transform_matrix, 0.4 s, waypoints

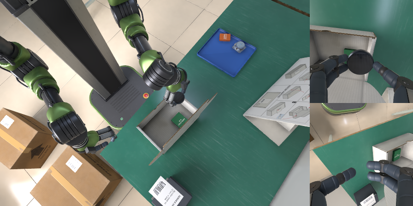R 429 -204 126, 21 40 -89, 8 91 42, 20, tips 0 -19 129, 12 18 131, -12 18 130. L 499 125 132, 17 -6 -98, -1 100 -7, 51, tips 0 33 145, 12 -35 146, -12 -35 146. Base. Camera 677 -83 846, -30 16 -94, 70 71 -11
right matrix: -0.975 0.076 0.207 0.429 0.154 0.905 0.396 -0.204 -0.157 0.419 -0.894 0.126; gripper: 0.020; thumb: 0.000 -0.019 0.129; index: 0.012 0.018 0.131; middle: -0.012 0.018 0.130
left matrix: -0.986 -0.014 0.169 0.499 -0.025 0.998 -0.065 0.125 -0.168 -0.068 -0.984 0.132; gripper: 0.051; thumb: 0.000 0.033 0.145; index: 0.012 -0.035 0.146; middle: -0.012 -0.035 0.146
base: 0.000 0.000 0.000

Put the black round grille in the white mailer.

left matrix: -1.000 -0.009 0.010 0.492 -0.009 1.000 -0.006 0.070 -0.010 -0.006 -1.000 0.058; gripper: 0.036; thumb: 0.000 0.024 0.143; index: 0.012 -0.028 0.145; middle: -0.012 -0.028 0.145
